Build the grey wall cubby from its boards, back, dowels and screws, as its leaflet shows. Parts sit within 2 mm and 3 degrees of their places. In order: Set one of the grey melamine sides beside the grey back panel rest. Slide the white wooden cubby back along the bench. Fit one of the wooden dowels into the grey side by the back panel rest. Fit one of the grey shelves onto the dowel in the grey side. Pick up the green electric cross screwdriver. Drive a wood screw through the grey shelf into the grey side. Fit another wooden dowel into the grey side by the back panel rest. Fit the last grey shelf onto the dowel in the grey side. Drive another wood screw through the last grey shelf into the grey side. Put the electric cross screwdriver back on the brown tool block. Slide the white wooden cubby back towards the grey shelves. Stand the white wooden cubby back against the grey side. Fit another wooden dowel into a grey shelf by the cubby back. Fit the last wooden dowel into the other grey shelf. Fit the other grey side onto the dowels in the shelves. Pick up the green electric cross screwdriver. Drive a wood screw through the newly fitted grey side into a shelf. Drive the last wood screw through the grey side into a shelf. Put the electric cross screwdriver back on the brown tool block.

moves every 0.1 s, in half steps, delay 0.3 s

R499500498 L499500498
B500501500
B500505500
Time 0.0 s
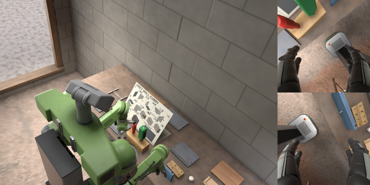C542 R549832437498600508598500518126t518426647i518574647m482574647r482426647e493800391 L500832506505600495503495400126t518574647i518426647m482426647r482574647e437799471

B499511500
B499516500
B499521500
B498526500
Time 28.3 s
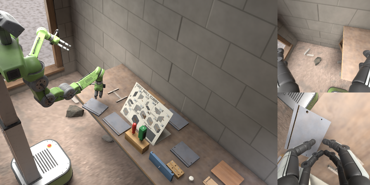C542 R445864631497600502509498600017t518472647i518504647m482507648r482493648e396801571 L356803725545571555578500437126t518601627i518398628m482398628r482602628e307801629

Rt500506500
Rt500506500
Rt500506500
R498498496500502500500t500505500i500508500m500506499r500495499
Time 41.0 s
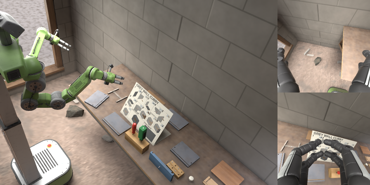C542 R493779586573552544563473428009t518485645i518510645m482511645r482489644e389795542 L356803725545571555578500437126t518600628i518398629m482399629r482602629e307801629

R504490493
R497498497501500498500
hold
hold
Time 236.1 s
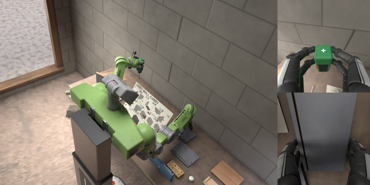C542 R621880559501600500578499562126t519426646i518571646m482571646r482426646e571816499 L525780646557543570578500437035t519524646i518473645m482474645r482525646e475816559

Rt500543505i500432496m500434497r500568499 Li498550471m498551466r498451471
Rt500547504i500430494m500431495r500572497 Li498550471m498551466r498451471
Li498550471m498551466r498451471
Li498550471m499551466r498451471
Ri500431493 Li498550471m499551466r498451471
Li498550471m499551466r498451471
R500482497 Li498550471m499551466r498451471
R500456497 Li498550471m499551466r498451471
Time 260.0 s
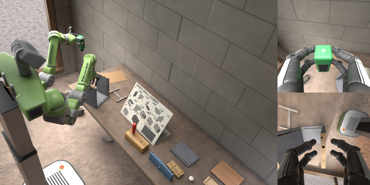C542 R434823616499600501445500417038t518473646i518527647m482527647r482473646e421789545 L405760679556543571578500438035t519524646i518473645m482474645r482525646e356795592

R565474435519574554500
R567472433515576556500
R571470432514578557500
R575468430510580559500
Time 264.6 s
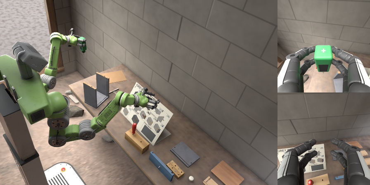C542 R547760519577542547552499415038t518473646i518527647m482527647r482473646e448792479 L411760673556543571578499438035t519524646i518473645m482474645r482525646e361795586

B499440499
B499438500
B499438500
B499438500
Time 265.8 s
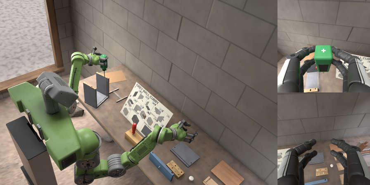C542 R594761463577542548552500415038t518473646i518527647m482527647r482473646e494792425 L459759617556543571578500438035t519524646i518473645m482474645r482525646e407795532

hold
hold
hold
hold
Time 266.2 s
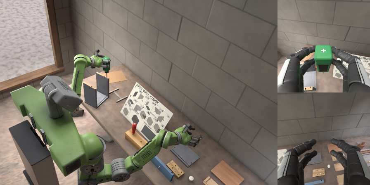C542 R598761459577542548553500415038t518473646i518527647m482527647r482473646e499792419 L462760613556543571578500438035t518524646i518473645m482474645r482525646e412795526

hold
hold
hold
R496498499
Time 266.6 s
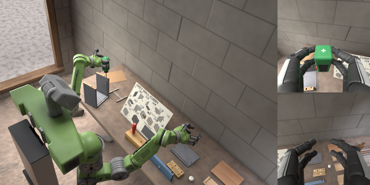C542 R597761460577542547552500415038t518473646i518527647m482527647r482473646e499792419 L462760614556543571578500438035t518524646i518473645m482474645r482525646e412795526

hold
L498498496
L517506480502506501500
L536514462504514501500
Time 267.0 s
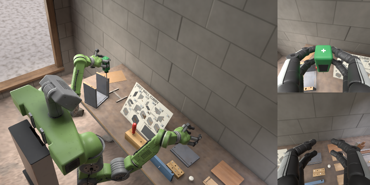C542 R598761459577542548552500415038t518473646i518527647m482527647r482473646e499792419 L462760613556543571578500438035t518524646i518473645m482474645r482525646e412795526

L546520453504518501500
L550522448502518501500
L555524447502518501500
L556522445503518503500
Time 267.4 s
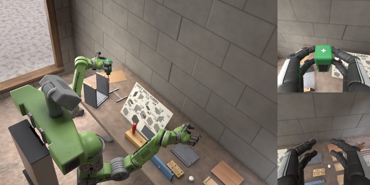C542 R598761459577542547552500415038t518473646i518527647m482527647r482473646e499792419 L467762608561542568574501433035t518524646i518473645m482474645r482525646e413797524

L559524442502518501500
L560524438502520501500
L562524435502520501500
L566524430499520502500e516516479
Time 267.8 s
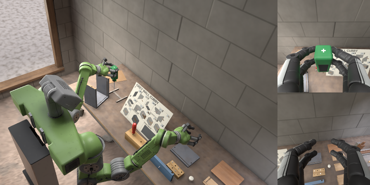C542 R598761459577542547552500415038t518473646i518527647m482527647r482473646e499792419 L480768597568542560565504424035t518524646i518473645m482474645r482525646e415802518

Re504500501 L569526427499520502500e519518482
L572528424499520502500
L575526420499522502500
L577530416497522500500
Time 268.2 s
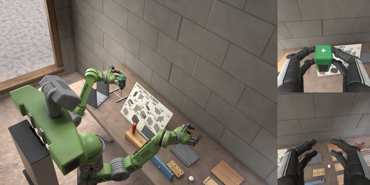C542 R598761459577542547552500415038t518473646i518527647m482527647r482473646e499792419 L495774582576543550553505415035t518524646i518473645m482474645r482525646e417806512

L579530410497522500500
L583532405497524500500
L587534401498524499500
L590536398498524499500
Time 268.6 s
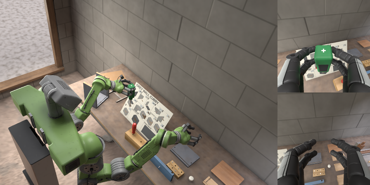C542 R598761459577542547552500415038t518473646i518527647m482527647r482473646e499792419 L513781564582544537539504408035t518524646i518473645m482474645r482525646e421809507

L594540393499526502500
L595542389499528502500
Re502498501 L597542383497528500500e547508483
L601544378498528499500
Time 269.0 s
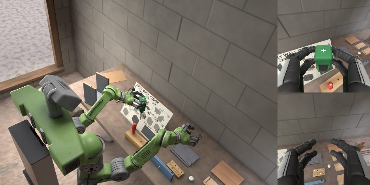C542 R598761459577542547552500415038t518473646i518527647m482527647r482473646e499792419 L533790542587545522522503403035t518524646i518473645m482474645r482525646e426811502

L601546378498530499500
L598548379497530500500
L596544382499528502500
L592542386500528500500
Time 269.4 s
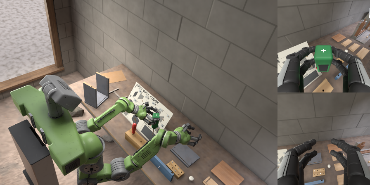C542 R598761459577542547552500415038t518473646i518527647m482527647r482473646e499792419 L556800516589546503502503400035t518524646i518473645m482474645r482525646e436812497

L586542392500526500500
L582542397500526500500
L576536404498524499500
L568532413499522502500
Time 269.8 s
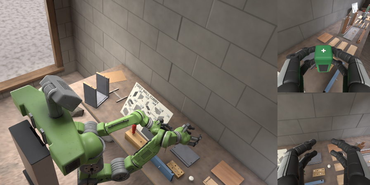C542 R598761459577542547552500415038t518473646i518527647m482527647r482473646e499792419 L578811490587547484481502402035t518524646i518473645m482474645r482525646e449809493

L540518445500514500500
hold
hold
hold
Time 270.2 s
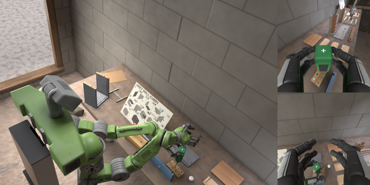C542 R598761459577542547552500415038t518473646i518527647m482527647r482473646e499792419 L595820469582549469464501407035t518524646i518473645m482474645r482525646e465800488

hold
hold
hold
hold
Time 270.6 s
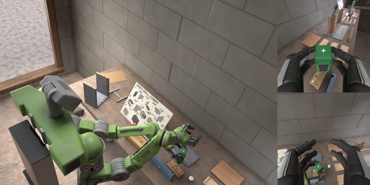C542 R598761459577542548552500415038t518473646i518527647m482527647r482473646e499792419 L595820469582548469464502407035t518524646i518473645m482474645r482525646e466798487

hold
L495494503
hold
hold
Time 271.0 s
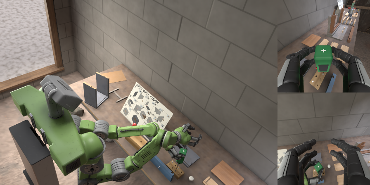C542 R598761459577542548552500415038t518473646i518527647m482527647r482473646e499792419 L595820468582548469464502407035t518524646i518473645m482474645r482525646e466798487

hold
hold
hold
hold
hold
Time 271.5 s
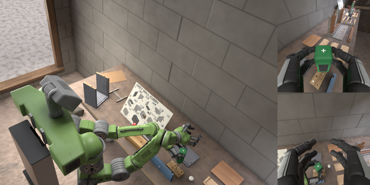C542 R598761459577542548552500415038t518473646i518527647m482527647r482473646e499792419 L595820469582548469464502407035t518524646i518473645m482474645r482525646e466798487

hold
L493504502e500488500
L493512502e499492502
L492514503e499502502
L492516503e499510502
L496504502498498499500
hold
